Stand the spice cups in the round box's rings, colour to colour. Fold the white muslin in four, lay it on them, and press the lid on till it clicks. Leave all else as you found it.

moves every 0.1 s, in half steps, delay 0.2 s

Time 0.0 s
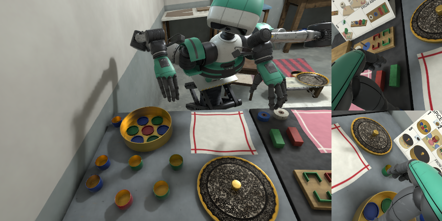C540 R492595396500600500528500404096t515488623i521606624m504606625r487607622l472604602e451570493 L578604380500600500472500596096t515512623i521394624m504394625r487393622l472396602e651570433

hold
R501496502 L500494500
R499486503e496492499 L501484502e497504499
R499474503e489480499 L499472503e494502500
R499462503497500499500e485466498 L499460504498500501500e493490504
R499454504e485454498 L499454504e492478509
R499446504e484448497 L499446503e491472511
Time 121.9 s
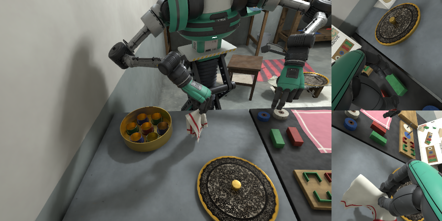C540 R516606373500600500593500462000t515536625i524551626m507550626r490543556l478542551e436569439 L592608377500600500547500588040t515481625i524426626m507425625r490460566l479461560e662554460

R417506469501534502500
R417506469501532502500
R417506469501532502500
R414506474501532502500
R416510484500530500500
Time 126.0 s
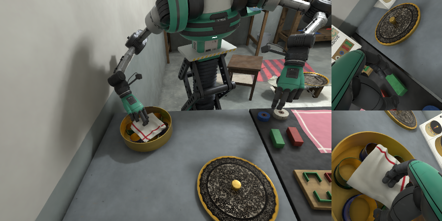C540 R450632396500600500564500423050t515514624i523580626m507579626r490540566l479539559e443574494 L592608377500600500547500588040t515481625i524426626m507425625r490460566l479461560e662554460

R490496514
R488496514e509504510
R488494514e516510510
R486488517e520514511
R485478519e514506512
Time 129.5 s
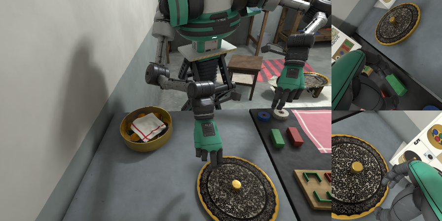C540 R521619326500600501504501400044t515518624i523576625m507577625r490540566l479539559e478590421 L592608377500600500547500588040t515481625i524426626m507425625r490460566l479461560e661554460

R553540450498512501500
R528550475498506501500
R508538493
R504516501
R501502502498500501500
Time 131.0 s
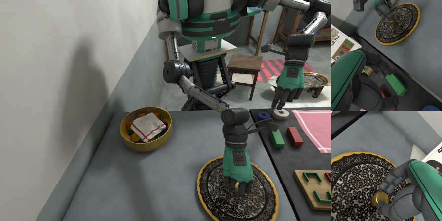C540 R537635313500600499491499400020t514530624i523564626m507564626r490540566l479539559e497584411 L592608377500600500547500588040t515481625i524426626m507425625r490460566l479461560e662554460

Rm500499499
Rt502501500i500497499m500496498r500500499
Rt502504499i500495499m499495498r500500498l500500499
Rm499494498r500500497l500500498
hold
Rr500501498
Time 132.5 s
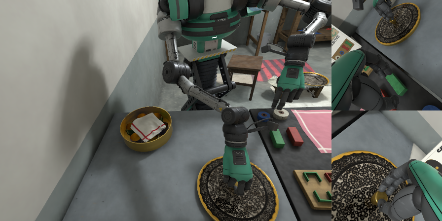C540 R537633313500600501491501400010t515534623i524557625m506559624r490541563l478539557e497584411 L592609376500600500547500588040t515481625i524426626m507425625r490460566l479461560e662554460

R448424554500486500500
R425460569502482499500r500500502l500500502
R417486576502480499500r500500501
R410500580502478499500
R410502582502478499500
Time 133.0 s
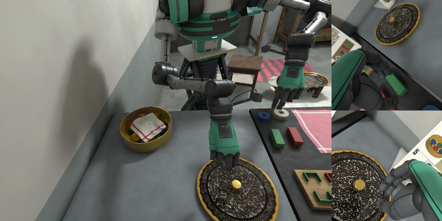C540 R526615323500600499500499400013t515533624i523561625m507561625r490540565l478539559e484587416 L592608377500600500547500588040t515481625i524426626m507425625r490460566l479461560e662554460

R411500584502478499500e394496577
R413500584502478499500e397486580
R410500582503478501500e405478586
R410502582502478499500e418474593
R410500582502478499500e428470598
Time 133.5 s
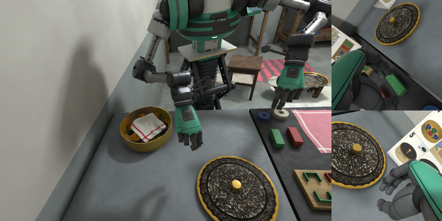C540 R504615344500600499519499402014t515533624i523561625m507561625r490540566l479539559e458590435 L592608377500600500547500588040t515481625i524426626m507425625r490460566l479461560e662554460

R411500584502478499500e442468602
R413498584503478501500e457470604
R413500584503478501500e471472603
R411502584502478499500e485476601
R410500582502478499500e497478597
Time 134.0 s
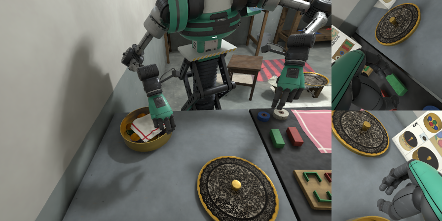C540 R482615364500600499537499407014t515533624i523561625m507561625r490540566l479539559e442583460 L592608377500600500547500588040t515481625i524426626m507425625r490460566l479461560e662554460

R410500582502478499500e505480589
R416502581502478499500
R432512565503482501500
R453516544503488501500
R474514523
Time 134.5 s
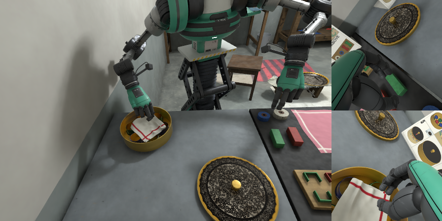C540 R461615384500600499554499416014t515533624i523561625m507561625r490540566l479539559e441578484 L592608377500600500547500588040t515481625i524426626m507425625r490460566l479461560e662554460

hold
R498500501500498500500
hold
R500500500500500500500
R512500490500504500500t500493500i500507500m500507500
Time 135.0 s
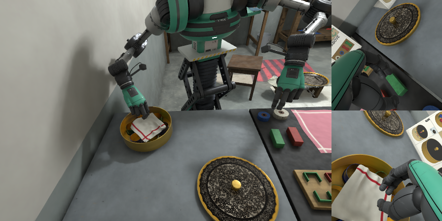C540 R456617388500600500557500418014t515533624i523561625m507561625r490540566l479539559e442576489 L592608377500600500547500588040t515481625i524426626m507425625r490460566l479461560e662554460

R531500472500508500500t500488500i500512500m500512500
R555500447500512500500t500483500i500517500m500516500
R572502429500518500500m500512500
R582502422500520500500
R584500419498522501500
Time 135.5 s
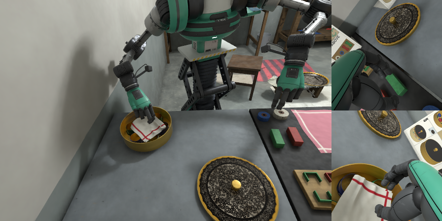C540 R464618381500600500552500415041t515519624i524575625m507575625r490540566l479539559e441578485 L592608377500600500547500588040t515481625i524426626m507425625r490460566l479461560e662554460

R586500419498522501500
R586500419498522501500
R586500419498522501500
R586500419498522501500
R586502421498522501500
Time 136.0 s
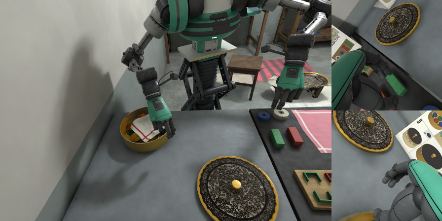C540 R485618361500600501535501406050t515514624i524579625m507579625r490540566l479539559e441583462 L592608377500600500547500588040t515481625i524426626m507425625r490460566l479461560e662554460

R588502420498520501500
R588500420497520499500
R588500420497522499500
R588500420498522501500
R590500420498520501500
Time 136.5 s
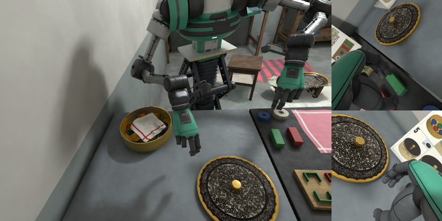C540 R506619341500600501517501402050t515514624i524579625m507579625r490540566l479539559e456589437 L592608377500600500547500588040t515481625i524426626m507425625r490460566l479461560e662554460

R588500420498520501500
R589502422498520501500
R584510426498520501500
R575528433497518499500
R556548451497514499500
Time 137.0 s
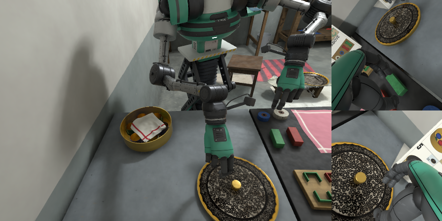C540 R527620321500600501499501400050t515514624i524579625m507579625r490540566l479539559e481589418 L592608377500600500547500588040t515481625i524426626m507425625r490460566l479461560e662554460

R530558476
R511550495498502501500
R503528501
hold
hold
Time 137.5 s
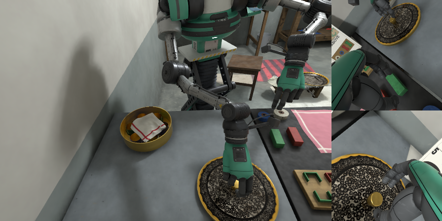C540 R537631313500600501491501400050t515514624i524579625m507579625r490540566l479539559e496584411 L592608377500600500547500588040t515481625i524426626m507425625r490460566l479461560e662554460

hold
R500520500t500504500i500498500m500498500
R500540500t500505500i500496500m500496500
R500548500i500496500m500496500
R500536500t500507500
R500520500t500501500
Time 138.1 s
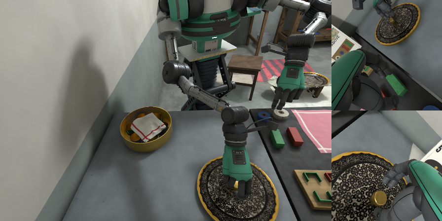C540 R537635313500600500491500400046t515517624i524577625m507577625r490540566l479539559e497584411 L592608377500600500547500588040t515481625i524426626m507425625r490460566l479461560e662554460

Rt500507499i500497500m500497499r500500499
Rt500498500i500499500m500499500r500500501
Rr500500501
Rr500500501
R500502500t500505500i500495500m500496500
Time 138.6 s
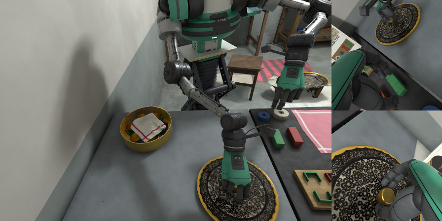C540 R537640313500600500491500400036t515522624i523573625m507574625r490540566l479539559e498585412 L592608377500600500547500588040t515481625i524426626m507425625r490460566l479461560e662554460

Rt500511500i500489500m500490500
R500502500t500511500i500489500m500489500
Rt500505499i500499500m500498500r500500499
Rt501514496i499498499m499497498r500500497l500500498
Rt502523492i499493497m499494496l501500497
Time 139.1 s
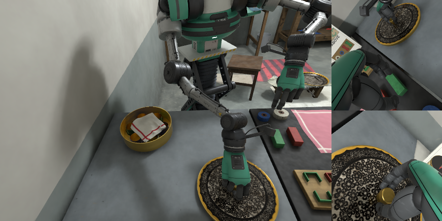C540 R537640313500600500491500400023t515526625i524564625m507564625r490540566l479539559e498585412 L592608377500600500547500588040t515481625i524426626m507425625r490460566l479461560e662554460

Rt502525491i499490497m499491496r500500497
Rt502523492i499489497m500489497r500500497l501501498
Rm500489497r500500497l501500498
Rt502523492i498488497m500489496r500500497l500500498
Rr500500497l500500498
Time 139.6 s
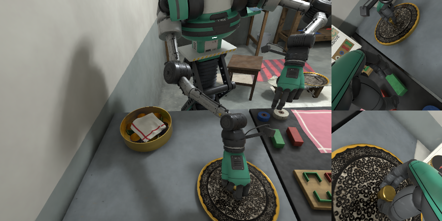C540 R537640313500600500491500400016t516532623i523563624m506563624r490540562l479540556e498585412 L592608377500600500547500588040t515481625i524426626m507425625r490460566l479461560e662554460

Rt502523491l500500498
R500494500r500501497l500501498
R500482500
R500470500
R500464500r499501499l500501499
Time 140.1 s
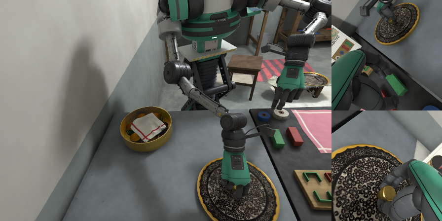C540 R537640313500600500491500400016t516532623i523563625m506563624r490540558l479540552e498585412 L592608377500600500547500588040t515481625i524426626m507425625r490460566l479461560e662554460

R501468502
hold
Rr500502499
hold
hold
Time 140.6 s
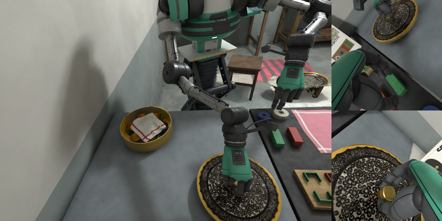C540 R537634313500600500491500400016t516533623i523563625m506563624r490541557l478541551e497585412 L592608377500600500547500588040t515481625i524426626m507425625r490460566l479461560e662554460

hold
hold
R500494500
hold
hold
R501496502
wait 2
R500468500
R499440503
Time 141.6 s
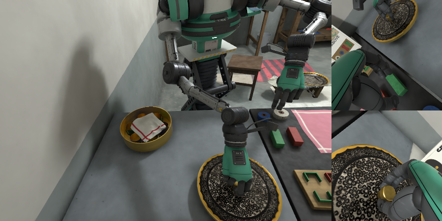C540 R537634313500600500491500400016t516533623i523563625m506563624r490543556l478542551e497585412 L592608377500600500547500588040t515481625i524426626m507425625r490460566l479461560e662554460

R490410509500498500500
R476408524500494500500
R453426544500488500500
R432460563500484500500
R417486576502480499500t501522492i499488496
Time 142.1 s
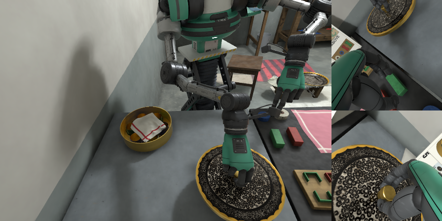C540 R535620315500600500493500400016t516533623i523563625m506563624r490543556l478542551e493585412 L592609377500600500547500588040t515481625i524426626m507425625r490460566l479461560e662554460

R416496579502480499500e399520565
R416500581503478501500
R416500581503478501500
R414500579502480499500
R414500579502480499500
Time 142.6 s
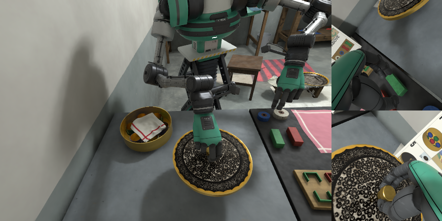C540 R516614332500600499509499400016t515533623i524563625m506563624r490543556l478542551e470590426 L592608377500600500547500588040t515481625i524426626m507425625r490460566l479461560e662554460

R414500579502480499500
R416498581502478499500
R416498581502478499500e437474595
R416498581503480501500e453474598
R416500579503480501500e466476601
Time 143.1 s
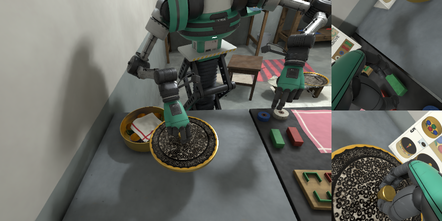C540 R495614352500600499526499404016t515533623i524563625m506563624r490543556l478542551e449587447 L592608377500600500547500588040t515481625i524426626m507425625r490460566l479461560e662554460

R416498579502480499500
R414500581502478499500
R414500581502478499500
R416500579502480499500
R419502576502482499500
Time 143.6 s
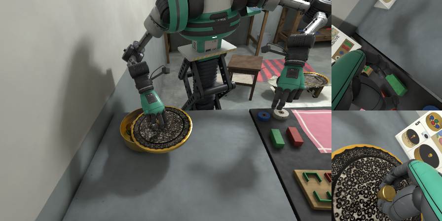C540 R475614371500600499544499410016t515533623i524563625m506563624r490543556l478542551e441581472 L592608377500600500547500588040t515481625i524426626m507425625r490460566l479461560e661554460

R436508562501484502500
R455516543501488502500
R477514522
hold
hold
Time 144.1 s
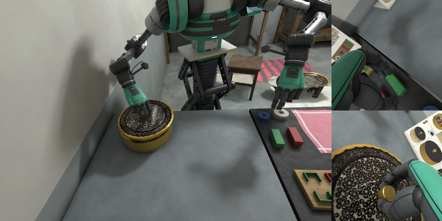C540 R458616387500600499557499418016t515533623i524563625m506563624r490543556l478542551e443577489 L592608377500600500547500588040t515481625i524426626m507425625r490460566l479461560e661554460

Rt503522492m499488495
hold
R499504503
R497514505499500498500
R498524507
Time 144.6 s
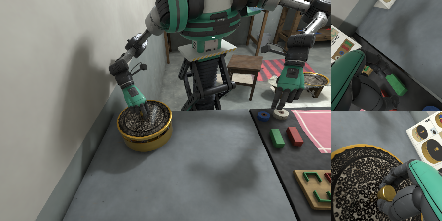C540 R457617388500600500557500418016t516533623i524563625m506563624r490543556l478542551e443577490 L592608377500600500547500588040t515481625i524426626m507425625r490460566l479461560e661554460

R500526506497500499500
R499524504
R499520503
R501516502
R502516499
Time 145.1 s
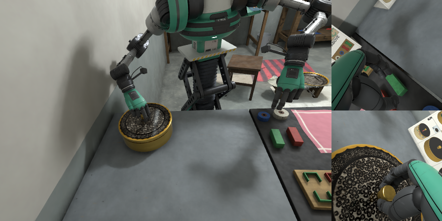C540 R456623389501600499557499418016t516533623i524563625m506563624r490543556l478542551e445578491 L592608377500600500547500588040t515481625i524426626m507425625r490460566l479461560e661554460

R502512499
R500506500
hold
hold
R501506502
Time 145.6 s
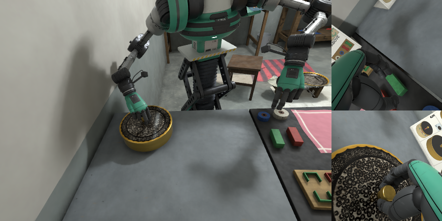C540 R456627389501600498557498418015t516533623i524563625m506563624r490543556l478542551e446579491 L592608377500600500547500588040t515481625i524426626m507425625r490460566l479461560e661554460

R501512502
R501518502
R501522502
R501522502t502523491m500490496
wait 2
R501514502
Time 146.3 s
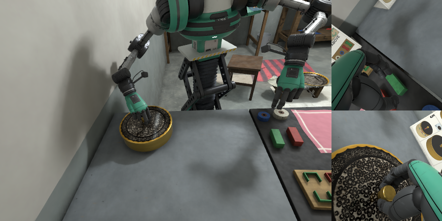C540 R456627389500600498557498418015t515533623i524563625m506563624r490543556l478542551e446579491 L592608377500600500547500588040t515481625i524426626m507425625r490460566l479461560e661554460

R501506502
R501498502
R501492502
R501490502
hold
hold
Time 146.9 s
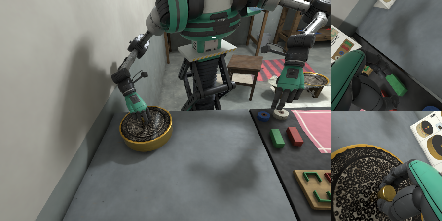C540 R456627389501600499557499418016t516533623i524563625m506563624r490543556l478542551e446579491 L592609376500600500547500588040t515481625i524426626m507425625r490460566l479461560e661554460

R502496499t501512496i499494498m500495498
R502498499t500501500i500499500m500499500
Rt500499500i500501500m500501500
Rt500499500i500502500m500502500
R500500500t500499500i500502500m500502500
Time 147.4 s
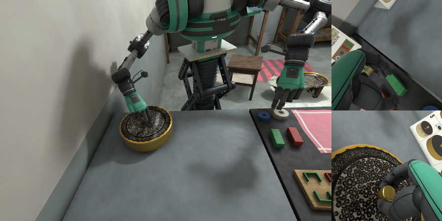C540 R456627389501600498557498418018t516531624i524564625m506564625r490543556l478542551e446579491 L592608377500600500547500588040t515481625i524426626m507425625r490460566l479461560e661554460

R500496500t500498500i500503500m500503500
R501472502t500490500i500509500m500509500r500498503l500499501
R498442501t500482500i500514500m500514500r500497504l501498505
R498412501t500480500i500514500m500515500r500500505l500499504
R498398501t500489500m500509500r500499503l500499503
R500408500t500497500m500503500r500500502l500500502
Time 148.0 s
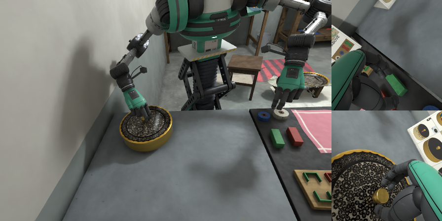C540 R456619389501600498557498418044t516517624i524576625m506577625r490541559l479540554e445578491 L592608377500600500547500588040t515481625i524426626m507425625r490460566l479461560e661554460

R500430500r500500502
R500462500r500500502l501500502
R500484500r500500502
Rr500500502l500500502
Rr500500502
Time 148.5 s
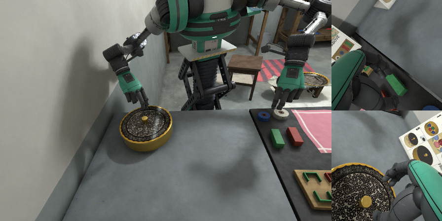C540 R456602390500600498557498418057t515511624i524582625m506582625r490541563l479540557e441575489 L592608377500600500547500588040t515481625i524426626m507425625r490460566l479461560e661554460

hold
Rr500499501
hold
R499502498l501499501
hold
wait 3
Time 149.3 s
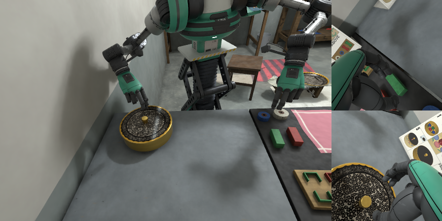C540 R456602389501600499557499418057t515511624i524582625m506582625r490540566l479539560e441575489 L592608377500600500547500588040t515481625i524426626m507425625r490460566l479461560e661554460

hold
hold
hold
hold
hold
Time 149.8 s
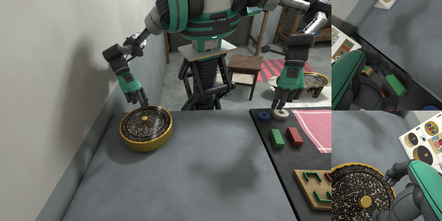C540 R456602389500600499557499418057t515511624i524582625m506582625r490540566l479539560e441575489 L592608377500600500547500588040t515481625i524426626m507425625r490460566l479461560e661554460

hold
hold
hold
hold
hold
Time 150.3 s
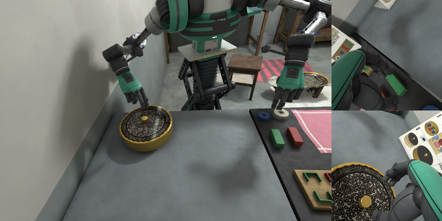C540 R456602389501600499557499418057t515511624i524582625m506582625r490540566l479539560e441575489 L592608377500600500547500588040t515481625i524426626m507425625r490460566l479461560e661554460

done
